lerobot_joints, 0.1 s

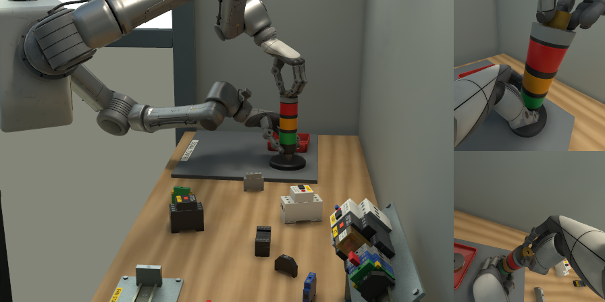R joints 111 30 -113 90 86 -79 133, 726 -71 228, 0 0 -100, 61 -79 0, 17, tips 16 34 134, 28 67 136, 6 68 135, -11 61 131. L joints 38 13 -47 87 4 -56 99, 726 -72 66, 23 -66 -71, -95 -33 0, 40, tips 14 -23 133, 26 -78 136, 8 -81 136, -11 -71 131. Torso joints 742. Base. Camera -206 -1614 656, 41 85 -32, 90 -44 -1
{"right_j1.pos": 111.0, "right_j2.pos": 29.6, "right_j3.pos": -112.8, "right_j4.pos": 90.3, "right_j5.pos": 85.9, "right_j6.pos": -79.3, "right_j7.pos": 132.9, "right_grip.pos": 17, "right_thumb_x.pos": 15.8, "right_thumb_y.pos": 33.8, "right_thumb_z.pos": 133.6, "right_index_x.pos": 27.9, "right_index_y.pos": 66.6, "right_index_z.pos": 135.7, "right_middle_x.pos": 5.6, "right_middle_y.pos": 67.7, "right_middle_z.pos": 135.5, "right_ring_x.pos": -11.4, "right_ring_y.pos": 61.0, "right_ring_z.pos": 131.3, "left_j1.pos": 38.2, "left_j2.pos": 12.5, "left_j3.pos": -46.9, "left_j4.pos": 87.5, "left_j5.pos": 3.7, "left_j6.pos": -56.1, "left_j7.pos": 99.3, "left_grip.pos": 39, "left_thumb_x.pos": 14.1, "left_thumb_y.pos": -22.8, "left_thumb_z.pos": 133.5, "left_index_x.pos": 26.2, "left_index_y.pos": -78.0, "left_index_z.pos": 135.5, "left_middle_x.pos": 7.7, "left_middle_y.pos": -80.9, "left_middle_z.pos": 135.9, "left_ring_x.pos": -11.0, "left_ring_y.pos": -71.4, "left_ring_z.pos": 131.1, "t1.pos": 741.9, "forward.pos": 0.0, "left.pos": 0.0, "turn_left.pos": 0.0}

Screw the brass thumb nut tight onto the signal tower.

{"right_j1.pos": 110.7, "right_j2.pos": 28.2, "right_j3.pos": -112.2, "right_j4.pos": 87.5, "right_j5.pos": 88.8, "right_j6.pos": -82.1, "right_j7.pos": 135.6, "right_grip.pos": 2, "right_thumb_x.pos": 21.5, "right_thumb_y.pos": 76.8, "right_thumb_z.pos": 111.1, "right_index_x.pos": 20.9, "right_index_y.pos": 37.3, "right_index_z.pos": 121.3, "right_middle_x.pos": 5.7, "right_middle_y.pos": 51.7, "right_middle_z.pos": 128.3, "right_ring_x.pos": -11.4, "right_ring_y.pos": 60.6, "right_ring_z.pos": 131.2, "left_j1.pos": 37.8, "left_j2.pos": 12.1, "left_j3.pos": -47.0, "left_j4.pos": 86.9, "left_j5.pos": 2.7, "left_j6.pos": -56.1, "left_j7.pos": 99.9, "left_grip.pos": 25, "left_thumb_x.pos": 16.0, "left_thumb_y.pos": -61.7, "left_thumb_z.pos": 119.7, "left_index_x.pos": 22.3, "left_index_y.pos": -51.0, "left_index_z.pos": 126.6, "left_middle_x.pos": 7.1, "left_middle_y.pos": -64.5, "left_middle_z.pos": 131.6, "left_ring_x.pos": -11.0, "left_ring_y.pos": -71.3, "left_ring_z.pos": 131.1, "t1.pos": 741.6, "forward.pos": 0.0, "left.pos": 0.0, "turn_left.pos": 0.0}
